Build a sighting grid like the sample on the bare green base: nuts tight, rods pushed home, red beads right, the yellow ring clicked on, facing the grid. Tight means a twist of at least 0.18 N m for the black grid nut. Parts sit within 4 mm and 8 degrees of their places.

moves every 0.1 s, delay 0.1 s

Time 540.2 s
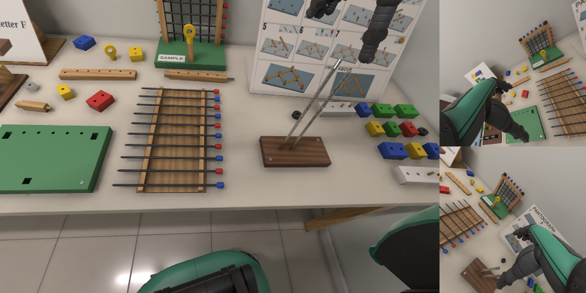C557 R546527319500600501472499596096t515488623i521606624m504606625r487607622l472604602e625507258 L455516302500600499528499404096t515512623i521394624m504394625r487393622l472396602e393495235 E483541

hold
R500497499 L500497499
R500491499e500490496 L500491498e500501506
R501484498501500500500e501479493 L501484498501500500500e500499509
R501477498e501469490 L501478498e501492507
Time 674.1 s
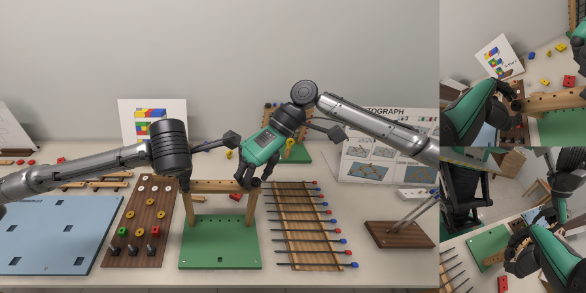C540 R526589326500600501411501454035t515522624i524572625m506572625r490540566l478539559e605552283 L481590325500600499534500406035t515478624i524429626m506428625r490460566l479461560e407558285 E500535

R500500500500502500500t500504500i500496500m500496500 L501500500500502500500i500506500m500504500
R500499500500502500500t500504500i500495500m500496500 L500500500500503500500t500497500i500506500m500504500
R500500500500505500500t500499500m500496500 L500500500500505500500t500498500m500504500
R499500500500509500500t500499500m500496500e507496495 L500500500500510500500t500502500i500501499m500504500
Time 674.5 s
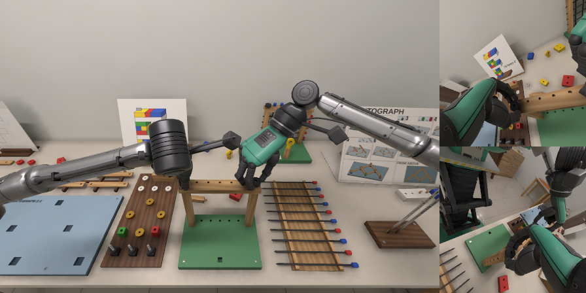C540 R526590326500600501410500456023t515528624i524565625m506567625r490540566l478539559e605552283 L481591325500600499531499405022t515471624i524435626m506433625r490460566l479461560e406558285 E500535

R500500500500516500500t501503500m500499500 L500500500500517500500t500497499i500502499m500500499
R500499500501524500500t501509498i499497499m500498499r500500498l501500498 L499499500500525500500t500491498i499504499m500502499r500500497l500500498e477490485
R500500499500532500500r500500497 L500499499499532500500t501485496i499507498m500503498l501500497
R500500498500537500500t501509498i499495499m500496499l501500497 L500499499500538500500i499507498m500505498r500500497
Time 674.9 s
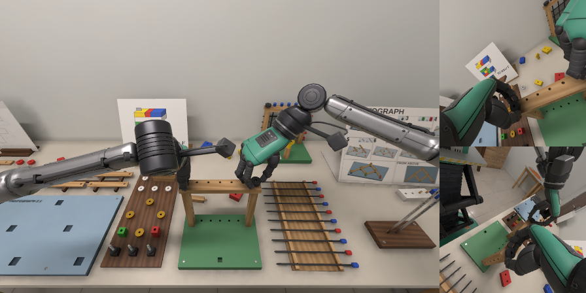C540 R526589327500600501403501476020t515529624i524563625m506564625r490540566l479539559e609551279 L481591325499600499509499400020t516471624i524437625m506435625r490460566l479461559e401556281 E500535

R500500499500539501500t502510497i499493498m500495498r500500497 L500499500500541499500t501486496i499508498m499506498r500500497l501499497
R500500499500540501500t502512497i499492498m500494498r500500497l501500497 L499499500500542499500t500485495i499509497m499507497r500500497
R500500499500540501500t503513497 L499499501500541499500t500484494l500500498
R500500499500540500500t503514496r500500497l500500498 L500499501500541499500t500483494i498510497m500509497r500500497l500500498
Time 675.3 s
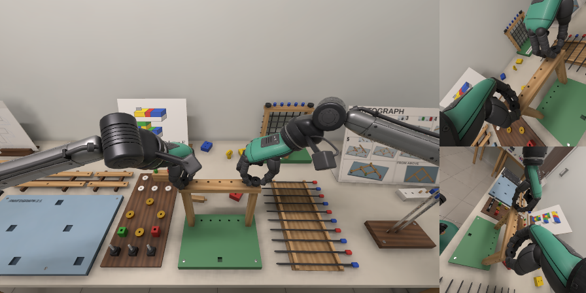C540 R526590326500600501404500529018t514530624i524563625m506563624r490540562l479539556e616549272 L481591325499600499455499411017t516468624i524438625m506435624r490460562l479460556e391553272 E500535

R500500500500540500500t503515496i498491498m500494498l500500498 L500498501500542499500l500500498
R500500500500540500500t503516495i498490497m500493497r500501497l500500498e498498503 L500498500500542499500
R500500501500540500500l500501498 L500499501500541499500r500499498l500499498
R499500501500540500500i498491497r499501498 L500499501500541499500
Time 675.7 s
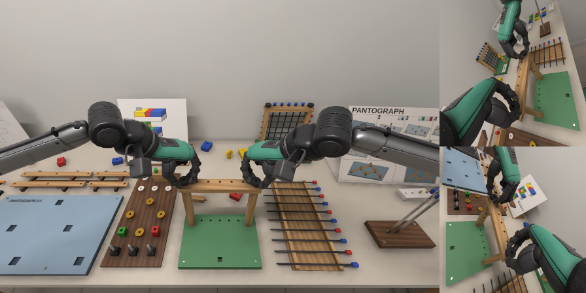C540 R526590326500600501435499576017t514531624i524563626m506563625r491540559l479539553e618548270 L481590325499600500413499450016t516468624i523438625m506436624r490460559l479460553e389551270 E500535

R499500500500540500500t503514496m500494498r499501498 L500499500500541499500
R500499500500540500500i498492497l500501499 L500499500500541500500m500508498r500499498l500499499
R500499500500536499500m500495498r500501499e476505525 L501499500500537500500e519502521
R500499500500529499500r500502499l500501499 L501499500500530500500
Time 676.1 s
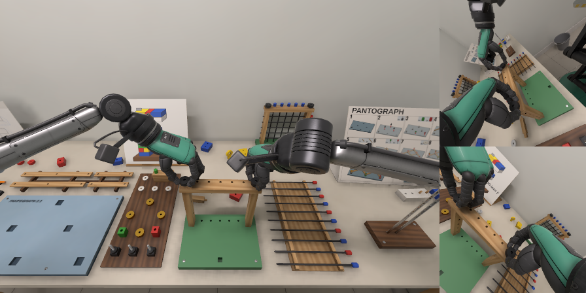C540 R526590326500600501485499599017t514530624i524563625m506563625r490542557l479540552e612551277 L481590326501600500400501505016t516468624i523438625m506436625r490459557l478459552e395554276 E500535

R500499500500519499500 L500499499500520500500t500484495m500507497r499498499
R499499500500509499500t503512497i499492498 L500499499500510500500
Rt503510498i499493498m500496499 Lt499485495i499508497
R500499499 Lt499486496m500506498
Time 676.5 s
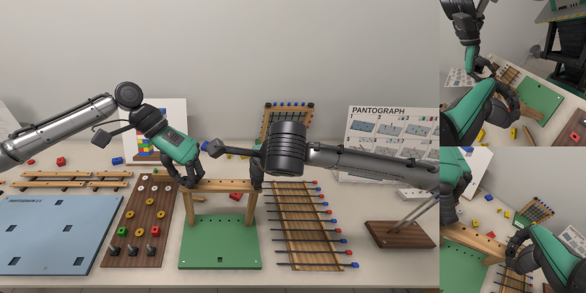C540 R526589326500600501514499599017t514530624i524563625m506563625r490543556l478541551e605552282 L481590325501600499407501535016t516469624i523438625m506436625r490457556l478459551e400554281 E500535

Ri499494498
R500499500500497500500t502505499i499497499m500498499 L500499500500497500500t500493498i499504499m500503499
R500500500500492500500t500500499i500499500m500500499 L500499500500492500500t501500500i500500501m500501500
R500500499500482501500t500499500i500501500m500501500 L500499500500481500500t501501500i500499500m500499500
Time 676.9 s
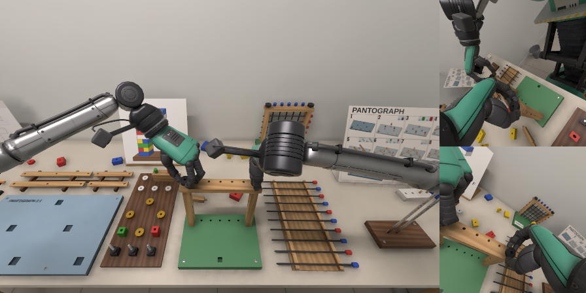C540 R525589326501600501513499599018t514530624i524563625m506563625r490543556l478541551e605552283 L481590325501600499406501534017t515469624i524439625m506436625r490457556l478459551e400554281 E500535

R500500499499470501500t499499500i500502500m500502500 L500500499500467501500t501501500i500498500m500498500
R501500499500461500500t500498500i500502500m500503500 L500500499500458501500t500501500i500497500m500498500
R501500499500457500500t500498500i500503500m500503500e524490475 L500499499500455500500t500502500i500496500m500497500
R501500499500456501500t500494500i500506500m500507500r500498503l500500502 L500499499500454499500t500507500i500491500m500494500r500502504l500501502
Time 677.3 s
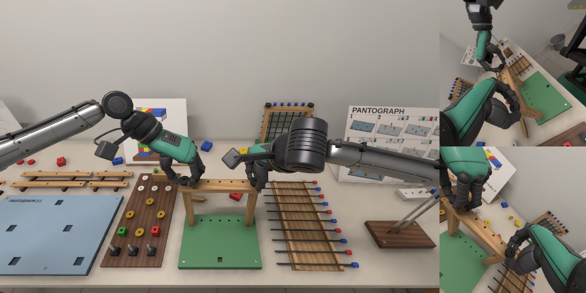C540 R525589326501600501476500597022t514528624i524565625m506565625r490543556l478541551e613550276 L481590326500600499400500494022t515472624i524436625m506434625r490457556l478459551e393553275 E500535

R501500500500456501500i500506500m500505500r500499503l500499503 L500500500500454500500i500493500r500501504l501502505
R500500501500456501500t501496500r500498507l501498506 L500501500500454500500t500505500m500497500r500502507l500501504
R500499501500456501500r500500504l500499503 L500500500500453500500e502498503
R500499501500456500500r500499503 L500500500500453500500r500500503l500500502
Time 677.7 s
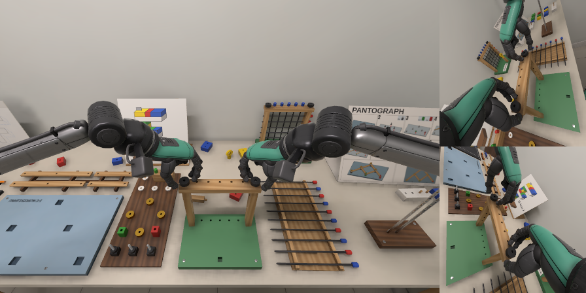C540 R526590326501600501424500565034t514523624i524571626m506571625r490542559l478540554e618548270 L481590325500600499423499436035t515478624i524429625m506428625r490459560l478460555e389551270 E500535

R500499501500456500500r500500502l500500502 L500499500501453501500r500500502
R500500501500456500500 L500500500500453501500r500500502
R500500500500455500500r500500502 L500500500500453501500r500500502l501500502
R500500500500459500500r500500502l501500502e479503522 L500501500500457501500r500500502e532508528
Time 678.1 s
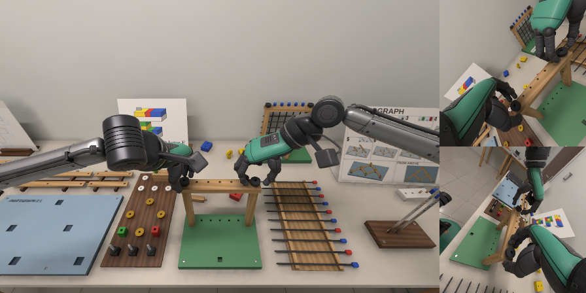C540 R526589326501600501400500509034t515522624i524572626m506571625r490541563l478540557e614549274 L481590325500600499479499402035t515479624i524428625m506428625r490459564l478460557e394553276 E500535

R500499500500467500500 L500501500500465501500
R500499500500479500500 L500500499500477501500l500500501
R499499499500490500500r500499501l500499501 L500500499499489501500l500501501
L500500499
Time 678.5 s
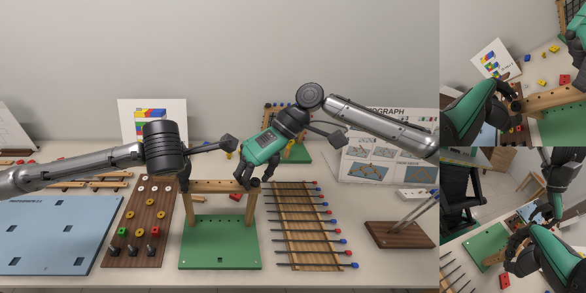C540 R526590326500600501407500462034t515522624i524572626m506571625r490541565l479540559e607551281 L481591325500600500528500404035t515479624i524428625m506428625r490459566l479460559e405556284 E500535

R500500500
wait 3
L500500500
hold
hold
R500499500500502500500t500505500i500494500m500495501 L500500500501502500500t500495500i500505500m500505500
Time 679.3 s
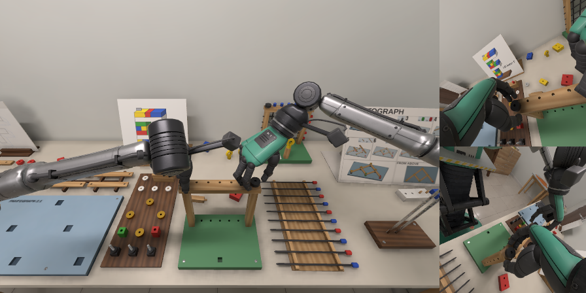C540 R526590326500600501408500460034t515522624i524572626m506571625r490540566l478539560e606551282 L481591325499600499530499405035t515479624i524428625m506428625r490459566l478461559e406556285 E500535

R501499500500505500500m500491501 L500500500501504500500t500490500
R501499500500505500500i500494500m500496500 L500500500500504500500t500496500i500505500m500505500
R500500499500504500500t500504500i500495500m500495500 L500500500500504499500t500496500i500505500m500505500
R500500499500507500500t500504500 L500499500500508499500t500501500i500501500m500501500
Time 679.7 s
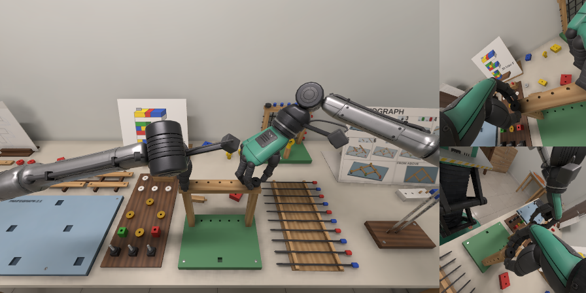C540 R526589327500600501406500465024t515527624i524566626m506565626r490540566l478539560e607551281 L481591325499600499526500404024t515472624i524433625m506433625r490459566l478461559e405556285 E500535

R500500500500512500500t500504500m500497500 L500499500500513500500t500494499i500503499m500502499r500500499l501500499
R500500500500520500500t500506499i499497499m500497499r500500499 L500499500500521500500t501486496i499506498m500505497r500500497l501499498
R500501499500527500500t501513496i499494498m500494497r500500497l501501498 L500500500500528500500t502479493i499510497m500509496l501500497
R500500499500534500500t502515495i498492497m500492496 L500500500500535500500t502482494r500500497l501500497
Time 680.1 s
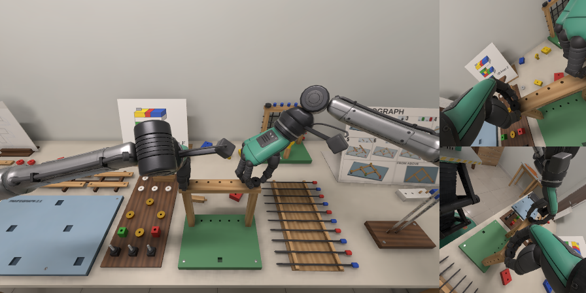C540 R526590326500600501402500481020t515529625i524563626m506564626r490540566l478539560e610550278 L481591325500600499509499400019t515470624i524435625m506436625r490459565l479461559e400555281 E500535

R500500499500538500500t502513496i499494498m500493497r500500497l501501497e518491482 L500499499500539500500i499510497m500507498r500500497l501500498e475488477
R500500499500540501500t502514496i499493498m499491497r500500497l501500497 L500499499500541499500t501484495i498511497l501500498
R500500500500540501500t502513496 L499499500500542499500r500500497l500500498
R499500500500540500500t502516495i499492498m499490496r500500497l500500498 L500499501500542499500l500500498
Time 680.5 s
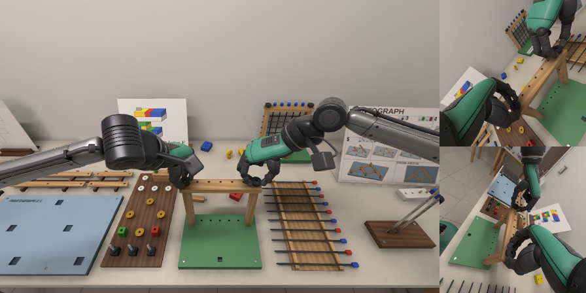C540 R526590326500600501405500532017t515530624i524561625m506564625r490540562l479540557e617547271 L481591325499600499457499410017t516468624i524436625m506437624r490459562l479461555e391551273 E500535

R499500500500540500500r500500497l500500498 L500499501500542499500
R500500500500541500500i499493499m500491497l500500498 L500499501499542499500i499510497r500499497l500499498
R500500500500541500500t502515496i499494498m500492497r500501497l500501498 L500499500500542499500
R500500500500540500500t502514496l500501498 L500499500500542500500
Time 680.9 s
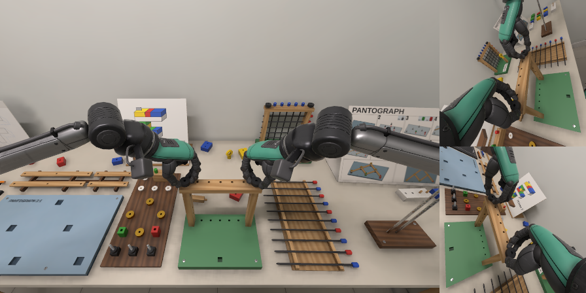C540 R526589326500600501437499577017t515530624i524561625m506563625r490540559l479540554e618547270 L481590325500600499414500449017t516469624i524436625m506437624r490460559l479460553e389550270 E500535

R500500500500540500500t502512497i499495498m500493497 L500499500500541500500
R499500500500541499500t502510498i499496499m500494498r499501499l500501499e476504527 L501499500500542500500r500499499l500499499
R499499500500540499500l500501499 L500499500500541500500
R500499500500533499500i499497499r500501499 L500499500500535500500
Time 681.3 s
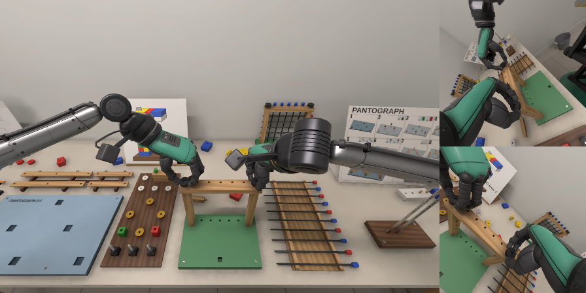C540 R526589326500600501488499599017t515529624i524561625m506563625r490541557l478541552e611550278 L481590325500600499400500505017t516469624i524436625m506437624r490459557l479460552e394552276 E500535

R500500500500525499500t502509498m500495498r500502499 L500499500500526500500r499499499l500499499
R500500500500514499500t502508498i499497499 L500499499501514500500
Rt502506498i499498499m500496498r500501500 L500499500501505500500
R500499499500501500500r500500501l500500501 L500499499500501500500
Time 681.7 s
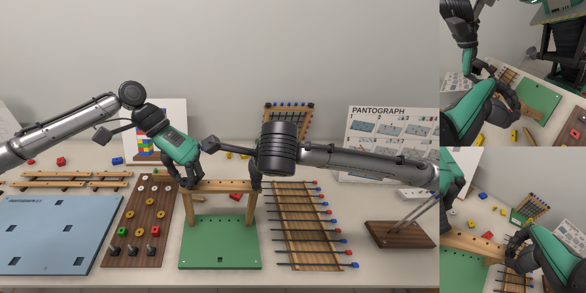C540 R525589326500600501525499597018t515529624i524561625m506563626r490543556l478542551e603551285 L481590325501600500409501542017t516469624i524436625m506437624r490457556l478458551e401554282 E500535

Rr500499502
Rt501507498m500495498
Rt501511497i499495499m500494498
Rt501512497m500493498r500501499l501500499
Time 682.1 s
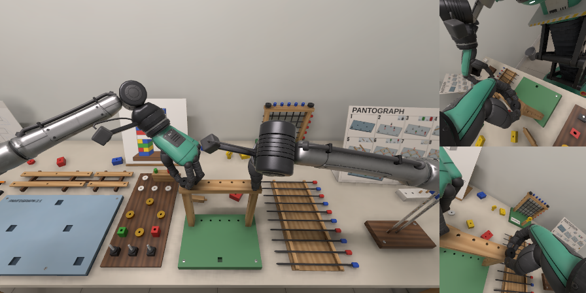C540 R525589326500600501526499597018t515529624i524562625m507563625r490542558l478542552e603552285 L481590325501600500409501542017t516469624i524436625m506437624r490457556l478458551e401554282 E500535

Rt501513497
Rt502512497r500501498
Rt501511497
Rt501509498i499496499m499494498
Rt501508498
Rt501507498i500497499m499495498
R500499499499497500500t501504499i500499500m500497499 L500499500500497500500t500491498i499505499m500503499e497496499
R501499499499492500500t500501500i500501500m501500500 L500499500500492500500t500499500i500501500m500501500
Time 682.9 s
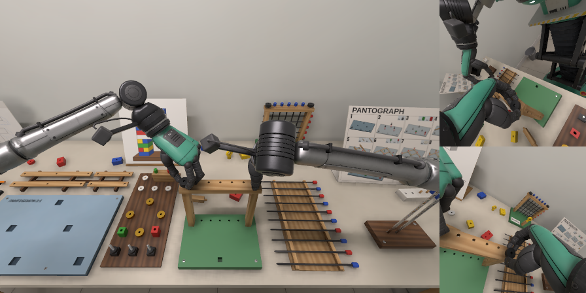C540 R525589326500600501526499597018t515529624i524561625m506563626r490543556l479542551e603552285 L481590325501600500409501542017t516469624i524436625m506437624r490457556l478458551e401554282 E500535

R501499500500481500500t500499500m501501500 L500499500500481500500t500501500i500499500m500499500
R501500500500467500500i500502500m500502500 L500500499500466500500t500501500i500498500m500498500
R500500499500458500500t500498500i500502500m500503500e531489472 L500500499500456500500t500502500i500497500m500498500
R500500498500454501500t500497500i500503500m500503500 L500499499500452500500t501502500i500497500m500497500
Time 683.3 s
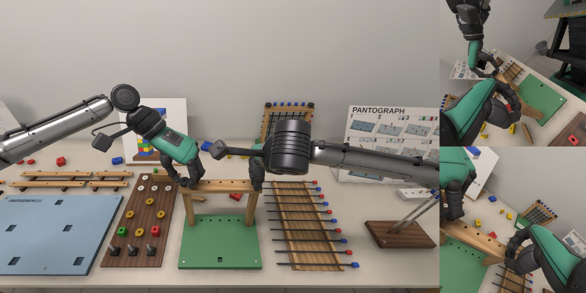C540 R526589326501600501500499600021t516528624i524563626m507564626r490543556l479542551e609550280 L481590325500600499401500517021t515471624i524434625m506436625r490457556l478458551e396552278 E500535

R501499499500453501500t500493500i500508500m500507500r500499504l500500502 L500499499500452500500t500507500i500494500m500494500r500501502l500502503
R501500500500453501500t500495500l500499503 L500501499500452500500t500506500i500496500m500494500r500502506
R501499501500454501500r500498507l501498506 L500500500500452500500r500501505l501502506
R500500501500454501500l500498505 L500500500500451500500l501500504
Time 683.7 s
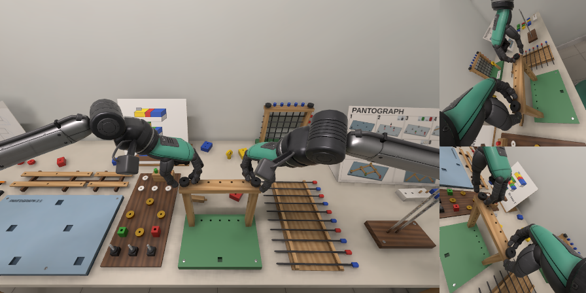C540 R526589326501600501439500579033t515522624i524570626m507571626r490542559l478541553e618547271 L481591325500600499412499452032t515476624i524429626m506430625r490459558l478460553e389550270 E500535

R500500501500453501500r500500503l500500503 L500500500500451500500r500500502l501500502e508502511
R500499501500453501500r500500502l500500502 L501500500501451500500r500500502l500500502
R500499501500453500500r500500502l500500502 L500499501501451500500
R500499501500453500500 L500499501500451500500r500500502
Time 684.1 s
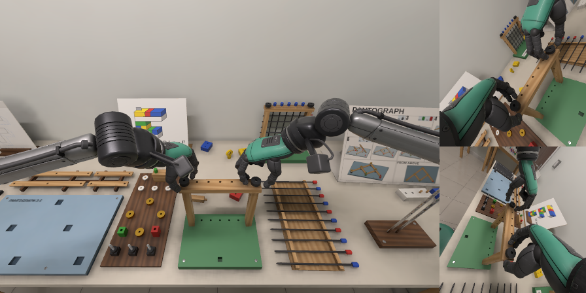C540 R526589326500600501403500526035t515521624i524572626m506572626r490541563l478540557e616547272 L481590325500600499463499407034t515478624i524428626m506429625r490459562l478460556e391550273 E500535

R500499500500457500500e478503524 L500500500500456501500r500500502l500500502e533508529
R500499500500465500500r500499501 L500501500500464501500
R500499500500477500500 L500500500500476501500l501500501
L500500499499489501500r500501501
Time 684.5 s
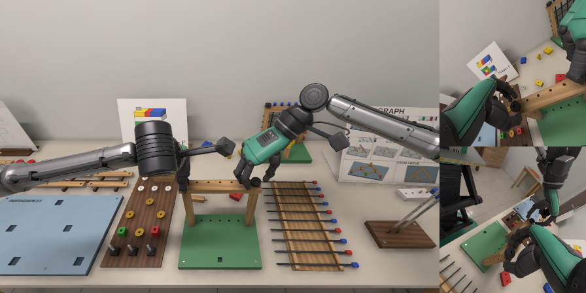C540 R526589326500600501405500467035t515521624i524572626m506572626r490541565l478539559e608549280 L481590325501600500522500402034t515478624i524428626m506429625r490459565l478460559e403554283 E500535

hold
hold
hold
Ll500501501
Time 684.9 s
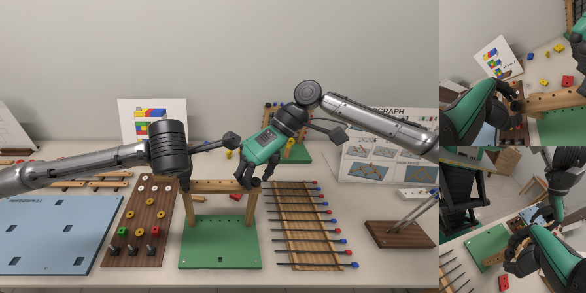C540 R526589326500600501409500459035t515521624i524572626m506572626r490540566l478539559e606550282 L481590325500600500532500405034t515478624i524428626m506429625r490460566l479460559e406555286 E500535

hold
R500501500
hold
hold
hold
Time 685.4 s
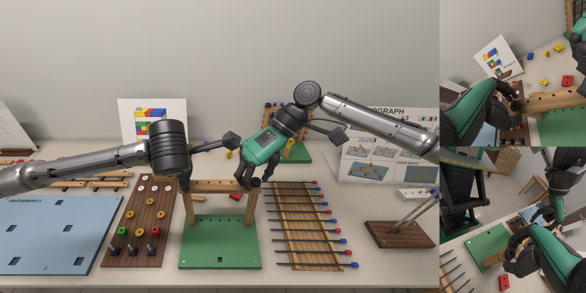C540 R526589326500600501409500459035t515521624i524572626m506572626r490540566l478539559e606550282 L481590325500600499531500405034t515478624i524428626m506429625r490460566l478461560e406555286 E500535

R500500500500501500500t500505500i500494500m500494500 L499500500500501500500t500496500i499506500m500504500
R500501500500502500500 L499500500500502500500
R500501500500502500500i500494500m500494500 L500500500500503500500t500496500i500506500m500504500
R500500500500503500500t499504500i500495500m500494499 L500499499500504500500t500496500i500505499m500504500
R500500500500507500500t499504500 L500499499500507500500i500504499m500504500
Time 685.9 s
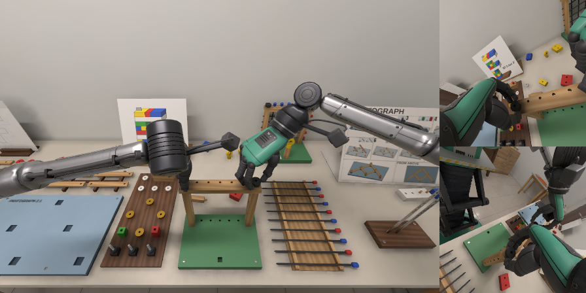C540 R526590326500600501408500461025t516526624i524566626m506566626r490540566l478539559e607550282 L481591325500600499528500404025t515474624i524434626m506433625r490460566l478461560e405555285 E500535

R500500500500513500500t500504500 L500500500500512500500t499497500i500503500m500504500
R500499499500520500500t500503499i499497499 L500500500500521500500t500499500i500501500m500499500
R500499499500527500500t501510497i499493498m500495498r500501498l501500498 L500500500500529500500t500494498i499502499m500501499r500500499l501499498
R500499499500534500500t502517495i498490497m499492497r500500497e519492481 L500500500500535499500t501491498i499504499m500503499r500500497
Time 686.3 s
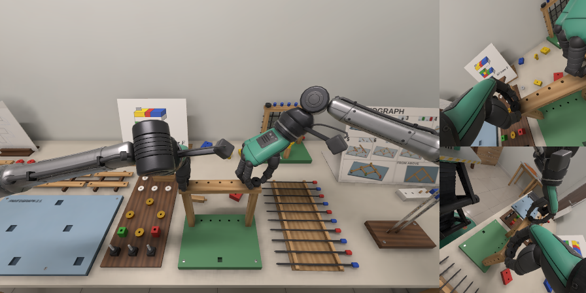C540 R526590326500600501402500482020t514528624i524563626m507563625r490540566l478539559e610550279 L481591325499600499506499400021t515472624i524437625m506435625r490460566l478461560e401554282 E500535

R500500500501538500500l501501497 L500499500500539499500t501490497m500504498l501500497
R500499500501539501500t504516495i498490497m499492497r500500497 L500499500500540499500t500490497i499506498m500505498r500500497l501500497e478488478
R500499499500539501500r500500497l500500498 L500499500500541500500t500488497i499507498m500506498r500500497
R500499499500539501500t504514496i499491497m500494498l500500498 L500499500500541500500t499487496i499508497l501500498
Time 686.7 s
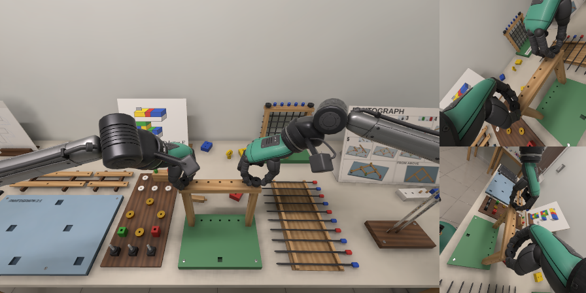C540 R526590326500600502406500534017t514530624i523562626m506561625r490540562l479540556e617547272 L481591325500600499454499411018t517469623i523438625m506436624r490460562l479461556e391551273 E500535

R500499499500540500500t503513496r500500497l500500498 L500499501500541499500t500485495m499507497r500500497l500500498
R500499500500540500500t502512497i499492498m500495498l500501498 L499499501500541499500l500500498
R500499500500540500500r500500497l500501498 L499499500500541499500t500483495i499509498m500509497r500499497l500500498
R499499501500539500500t502511497i499493498r500501497l500501498 L500499500500541499500r500499497l500499498
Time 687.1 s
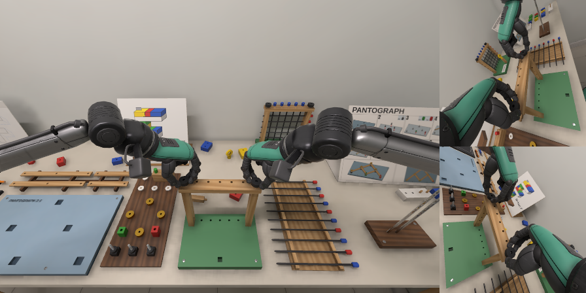C540 R526590326500600501438499579017t514529624i524562626m506561625r491540559l479541554e618546269 L481590325500600500413499451017t516469623i523438625m506436624r490460559l479461554e388549270 E500535

R500499501500540500500t503510498m500496499l500501498e484503520 L501499500500541500500
R500499500500540500500t503509498i499494498m500497499 L501499500500541500500
R500499500500539500500t503508498r499501499 L500499500500540500500t499484495m499508497r500499499l500499499
R499499500500532499500i499495498m500498499 L500499500500533500500t499486495i499507497m499507497
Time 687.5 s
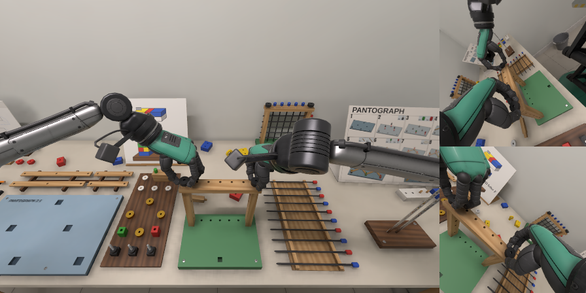C540 R526589326499600501489499599018t514529624i524562626m506561625r491541557l478542551e613548276 L481590325500600500400500506017t516469624i524439625m507437625r490459557l478460552e393551275 E500535

R500499500500525499500t502507498r499502500 L500499500500525500500t499487496i499507498r500499499l500499499
R500499500499514499500i499496499 L500499500501514500500i499506498m500506498r500499499
Rt502508498i499495499m500497499 L500499499501506500500
R500499499500501500500t503511497i498493498m500496498 Lr499499499
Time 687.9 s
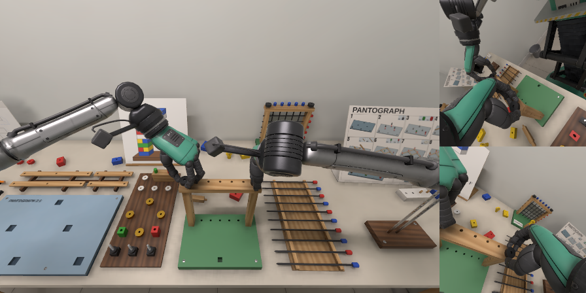C540 R526589326500600501518499598018t514529624i524562626m506562625r490543557l478542551e605550283 L481590325501600500406501535017t515470624i524439625m506437625r490458556l478458551e399553281 E500535

Rt503512497
Rm500495498r500500499
Lt500488496r500499500
Ri499492498
hold
L500498499
